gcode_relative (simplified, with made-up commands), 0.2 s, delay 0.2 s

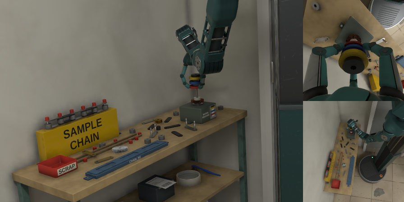R 262 -450 161, 0 0 -100, 34 94 0, 51, tips 0 -35 152, 29 17 152, -29 17 152. Base. Camera -13 1513 571, 23 -94 -23, -97 -22 -8

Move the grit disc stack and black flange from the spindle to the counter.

G91 G1 X-0.5 Y0.0 Z19.5 A0.0 B0.0 C0.0 S36.4
